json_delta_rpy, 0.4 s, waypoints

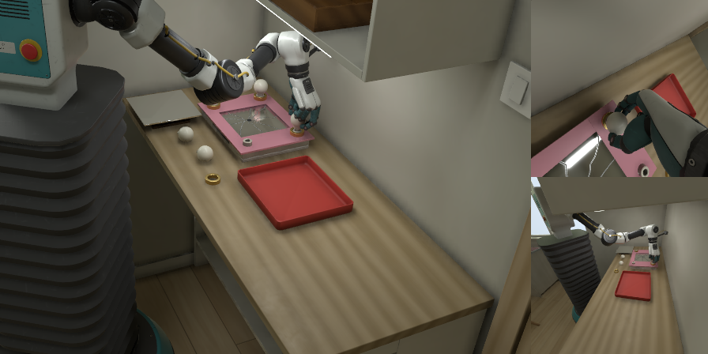R 439 -545 94, 19 32 -93, -49 -79 -37, 37, tips 16 22 124, 24 74 125, 6 74 125, -10 40 64, -22 40 58. Base. Camera -1296 -673 1033, 83 10 -55, 16 -99 6

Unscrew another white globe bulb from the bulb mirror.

{"arm": {"position": {"x": 0.4, "y": 0.1, "z": 1.1}, "rotation": {"roll": 0.1, "pitch": -0.3, "yaw": 55.1}, "grip": 0.21, "thumb": {"thumb_x": 1.2, "thumb_y": 23.0, "thumb_z": -6.3}, "index": {"index_x": -0.9, "index_y": -15.1, "index_z": -3.1}, "middle": {"middle_x": -0.5, "middle_y": -14.3, "middle_z": -4.1}, "ring": {"ring_x": 0.0, "ring_y": -0.1, "ring_z": -4.0}, "little": {"little_x": 1.6, "little_y": 0.0, "little_z": -3.7}}, "base": {"forward": 0.0, "left": 0.1, "turn_left": 0.0}}
